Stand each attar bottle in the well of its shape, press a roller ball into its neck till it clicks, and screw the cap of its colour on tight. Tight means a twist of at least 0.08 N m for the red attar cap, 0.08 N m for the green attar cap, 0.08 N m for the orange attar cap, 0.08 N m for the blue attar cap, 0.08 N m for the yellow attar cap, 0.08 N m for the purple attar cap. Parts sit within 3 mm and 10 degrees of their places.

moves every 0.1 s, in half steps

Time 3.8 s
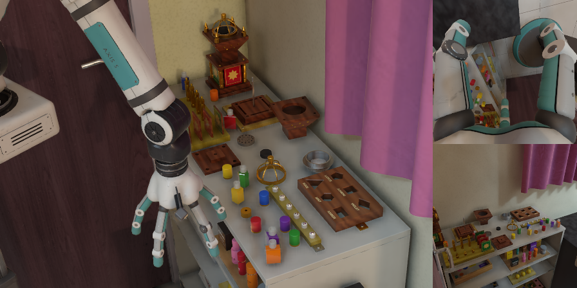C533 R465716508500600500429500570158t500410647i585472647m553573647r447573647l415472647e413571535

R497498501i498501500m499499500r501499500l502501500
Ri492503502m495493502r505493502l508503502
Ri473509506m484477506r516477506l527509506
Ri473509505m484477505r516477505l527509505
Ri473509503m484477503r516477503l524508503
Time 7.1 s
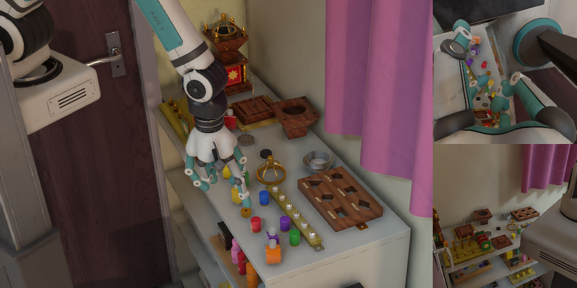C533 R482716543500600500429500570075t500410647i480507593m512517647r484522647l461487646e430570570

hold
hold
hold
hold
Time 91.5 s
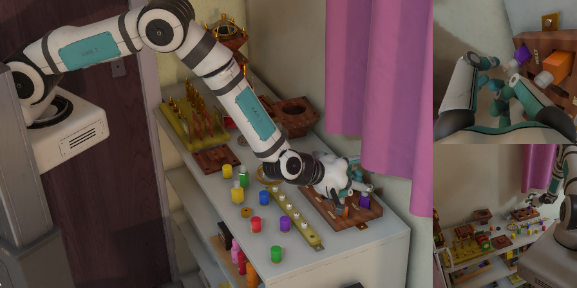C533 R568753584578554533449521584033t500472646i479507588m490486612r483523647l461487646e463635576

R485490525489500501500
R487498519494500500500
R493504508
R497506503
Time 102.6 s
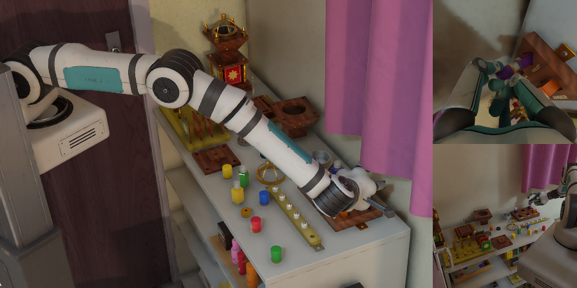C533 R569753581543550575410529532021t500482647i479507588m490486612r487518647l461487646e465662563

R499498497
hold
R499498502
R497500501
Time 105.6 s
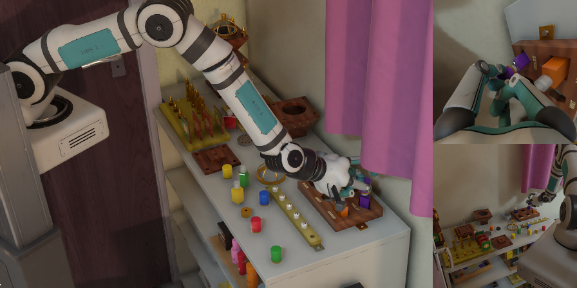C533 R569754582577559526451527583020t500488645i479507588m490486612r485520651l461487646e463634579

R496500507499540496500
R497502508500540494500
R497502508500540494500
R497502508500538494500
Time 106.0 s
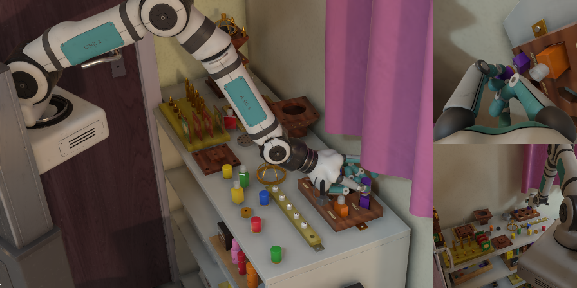C533 R568755582583555500482527594020t500488645i479507588m490486612r485520651l461487646e464633587

R497500508498540493500
R498502506497542491500
R500502506496542488500
R500502506494542487500
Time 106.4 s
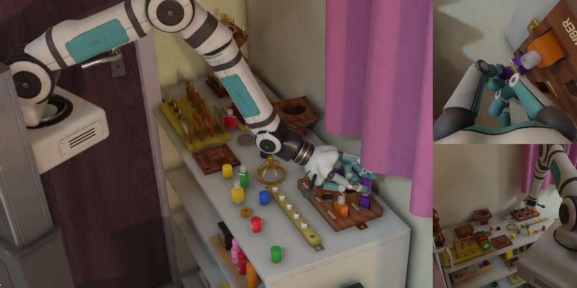C533 R568755583583550474512529595020t500488645i479507588m490486612r485521651l461487646e465635597

R500502506496544488500
R502500507496546492500
R502500507497546497500
R503500505499544497500
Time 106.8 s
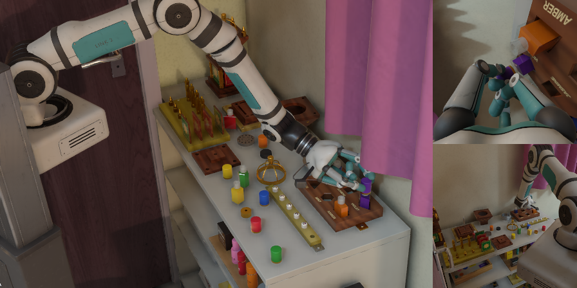C533 R568755584573544448543530585020t500488645i479507588m490486612r485521651l461487646e467642608

R503500505499544497500
R504500506498546499500
R504500506500546500500
R505500504500544500500
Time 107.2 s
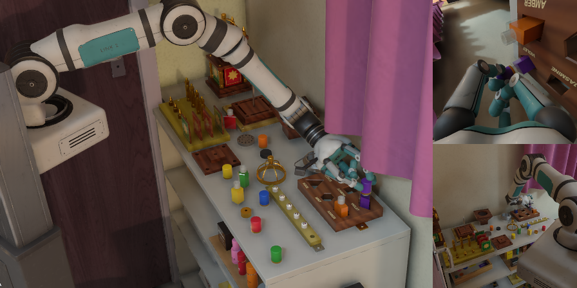C533 R568755584552544427569530567020t500488645i479507588m490486612r485521651l461487646e468653615

R503500503500540500500
R503500503500534500500
R502500501500522500500
R500500500500510500500
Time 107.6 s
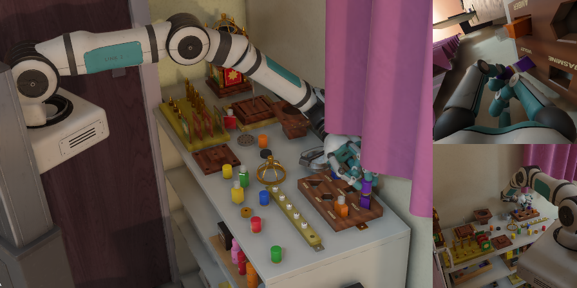C533 R569755585533544417582530549020t500488645i479507588m490486612r485521651l461487646e469666617

R499500497
hold
hold
Rt500493499r498504500
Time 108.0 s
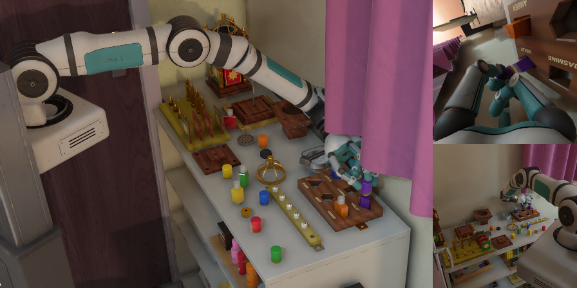C533 R569755585532544416583530548020t500488645i479507588m490486612r485521651l461487646e469667617

hold
Rt500493499r498505499
Rt500491500r498504499
Rt500494502
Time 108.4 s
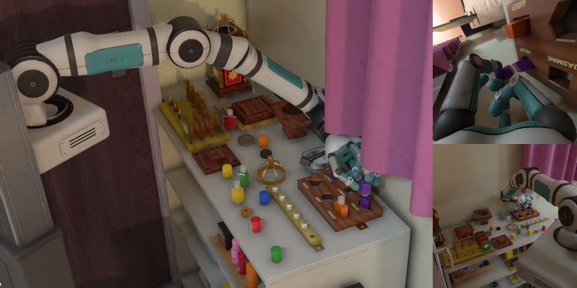C533 R569756585532544416583530548031t500477644i479507588m490486612r482525650l461487646e469667617

Rt500496502r500499498
Rt500498502r501497498
Rr502497498
Rr502497498
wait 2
R496496499500490500500
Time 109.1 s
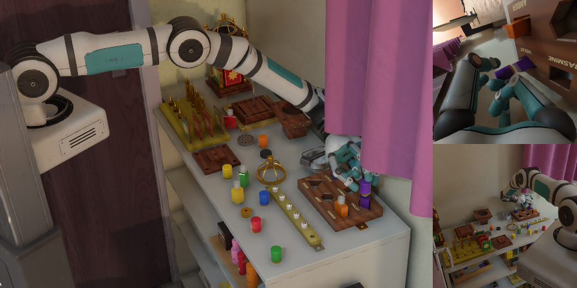C533 R569755585532544416583530547030t500474646i479507588m490486612r484521647l461487646e469667617

R494496498500478500500
R493494496501464498500
R492496493503454499500
R492496493502450501500
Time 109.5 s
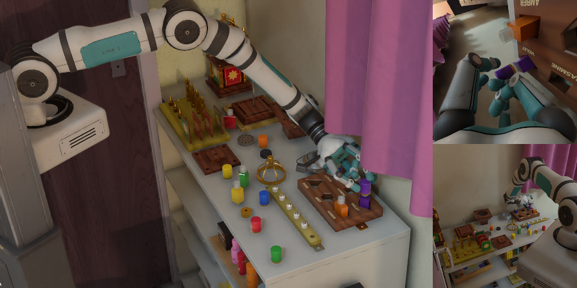C533 R569755584552544427569529566030t500474646i479507588m490486612r485521647l461487646e468653614

R492498493503448499500
R494498494503448499500
R494498494501450498500
R496498494501450503500
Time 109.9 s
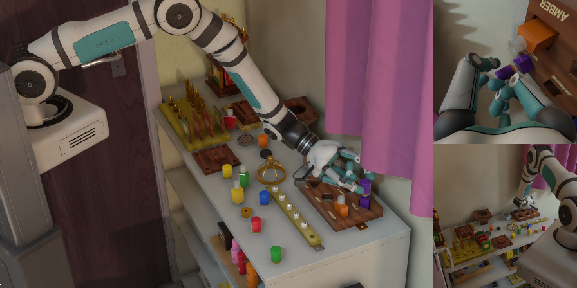C533 R568755584576544452539528587030t500474646i479507588m490486612r485521647l461487646e466641606

R496496494504450508500
R498494493506452513500
R498494493506454515500
R499494491502456513500
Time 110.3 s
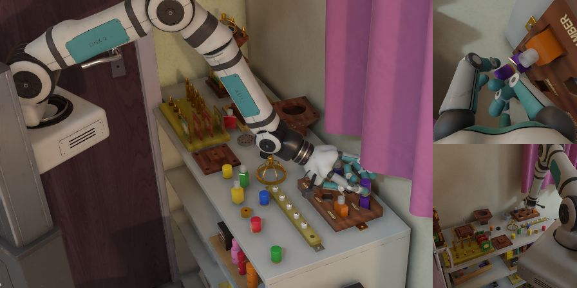C533 R568755583583552482504527596030t500474646i479507588m490486612r485521647l461487646e465634595

R501494492501458509500
R502494494502460507500
R502494494500462506500
R502494494499462504500
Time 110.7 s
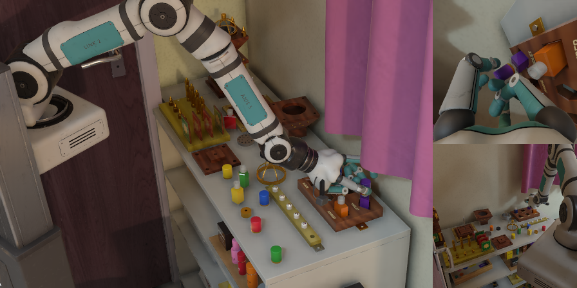C533 R568755582581558506475526593030t500474646i479507588m490486612r485521647l461487646e463632585

R500496494499460502500
R500496494499460502500
R499498496499460502500
R501496496499456502500
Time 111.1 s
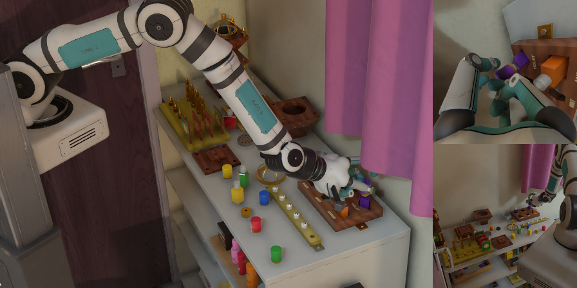C533 R569755582575559529449526582030t500474646i479507587m490486612r485521647l461487646e463635577

R501496496500452500500
R502498494503448499500
R502500494506446496500
R502500494507448492500
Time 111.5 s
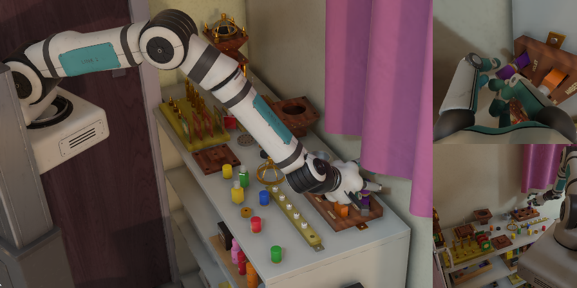C533 R569754581560558555422525558030t500474646i479507587m490486612r485521647l461487646e464645569

R502500494509452491500
R501500496511454491500
R501502498511462493500
R501500498510472495500
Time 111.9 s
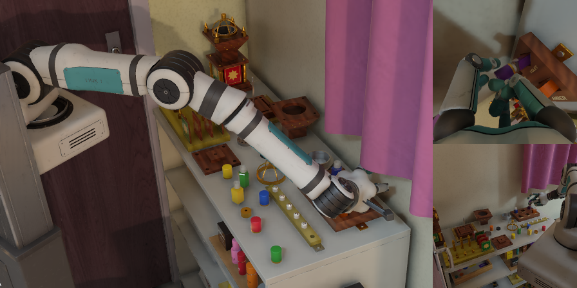C533 R570755581541550576409527531030t500474646i479507587m490486612r485521647l461487646e466665563

R501496498508484496500
hold
hold
hold
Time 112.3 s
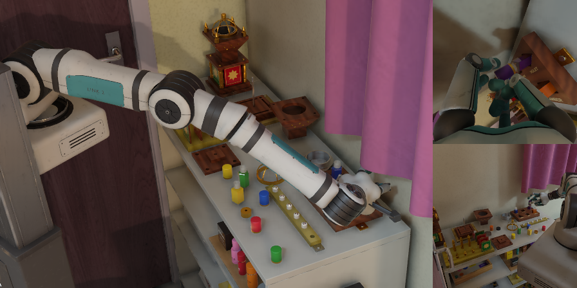C533 R570755581536547580407527526030t500474646i479507587m490486612r485521647l461487646e465674563

R497498501t500506500r503495500
Rt500510500r506492500
hold
hold
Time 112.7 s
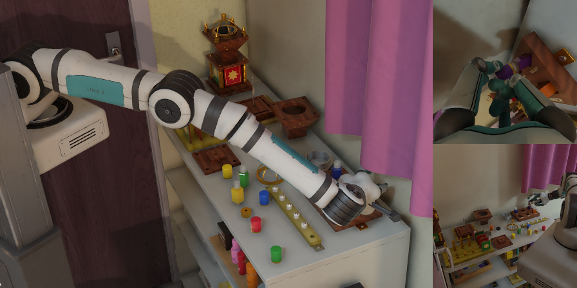C533 R570755581536547580407527526022t500481647i479507587m490486612r488517648l461487646e465674563

Rt500506499r506492498
Rt500509497r508488495
Rt500512496r509487494
Rt500514493r510484490
Rt500515491r510483490
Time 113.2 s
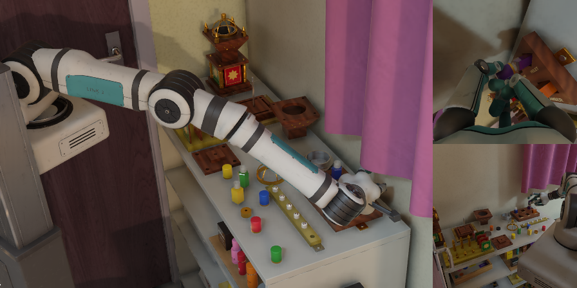C533 R570755581536547580407527526020t500483648i479507587m490486612r489517649l461487646e465674563

Rt500515489r509482490
hold
hold
R497498501496508501500
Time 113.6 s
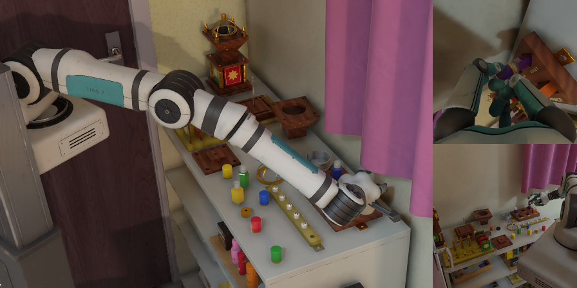C533 R570755581536547581407527526019t500484646i479507587m490486612r488518649l461487646e465674563

R495498503493518502500
R494496504490530505500
R492496506487538506500
R492496506489540509500
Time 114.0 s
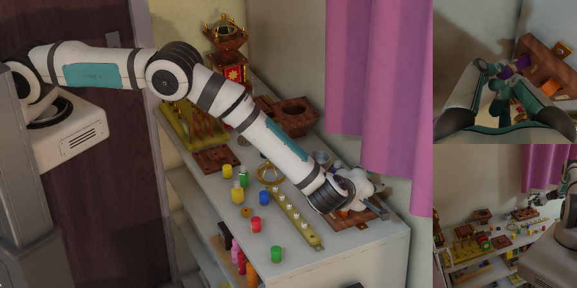C533 R569755581550553568413526542020t500485645i479507587m490486612r488518650l461487646e465655565

R492496506491542509500
R494498506492544506500
R494498506494546504500
R493498508497546503500
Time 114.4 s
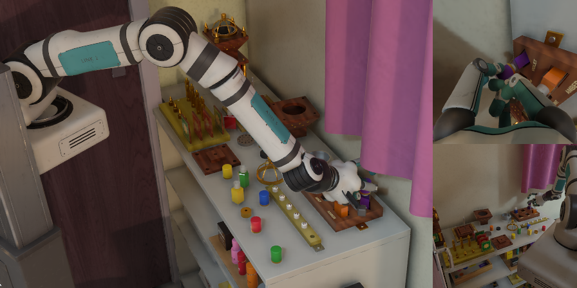C533 R569755582566559546430525567020t500485645i479507587m490486612r488518650l461487646e464640571

R493498508497544501500
R494500506500542500500
R496500507501540498500
R496500505501540496500
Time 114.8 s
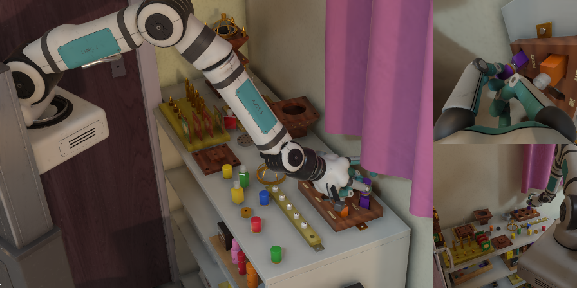C533 R568755582577559524455525586020t500485645i479507587m490486612r487518650l461487646e463634579

R496500505499540496500
R497500508499538496500
R499500508499538496500
R500500506500538494500
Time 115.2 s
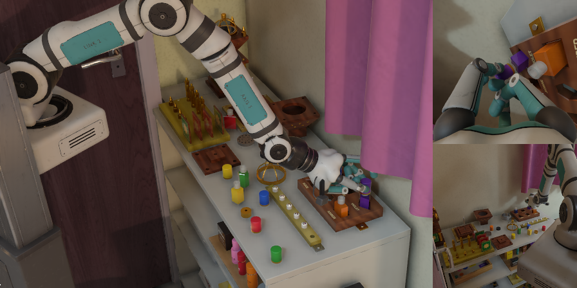C533 R568755583582557501481525595020t500485645i479507587m490486612r487518650l461487646e463632587

R500500506499540489500
R500500506496542486500
R500502506494544485500
R503502505494544485500
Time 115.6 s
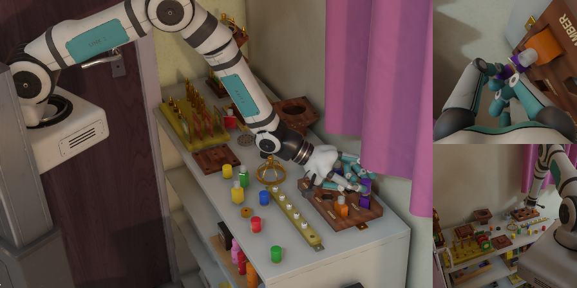C533 R568755583583551478508527596020t500485645i479507587m490486612r487518650l461487646e465635598

R503500505496544488500
R503500505496546492500
R504498506498548499500
R505498504501548503500
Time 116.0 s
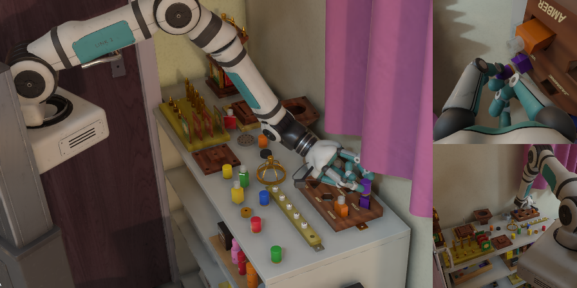C533 R568755584572546448544528585020t500485645i479507587m490486612r487518650l461487646e467642608

R507498504501546503500
R507498504500546500500
R507498504500546500500
R506498502500546500500
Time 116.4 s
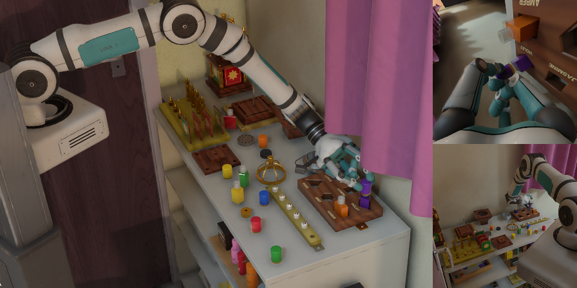C533 R568755585550547427570528566020t500485645i479507587m490486612r487518650l461487646e468652615

R504498501500540500500
R503498499498530499500
R501498496499518497500
hold
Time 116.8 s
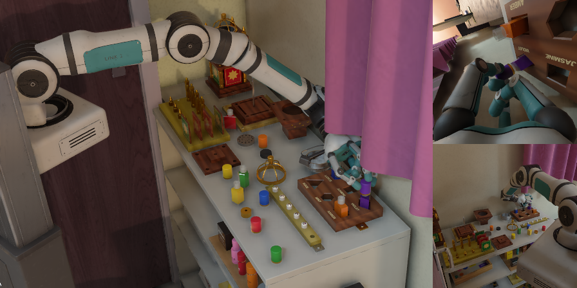C533 R569755585533547418582528549020t500485645i479507587m490486612r487517650l461487646e469665617

hold
Rt500494501r504494497
Rt500484499r497504500
Rt500487496r496505500
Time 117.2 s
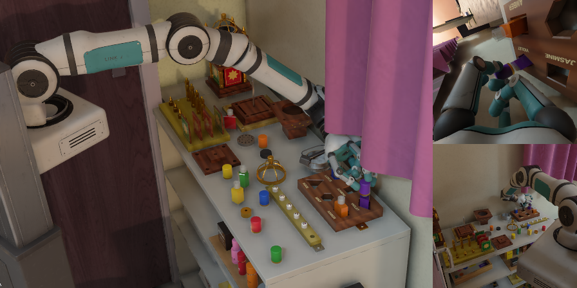C533 R569756585533547418583528549023t500478646i479507587m490486612r487516649l461487646e469665617

R499496496t500487496r496508501
Rt500500501r499502501
Rt500504504r501499499
R498496499500500500500r501498498
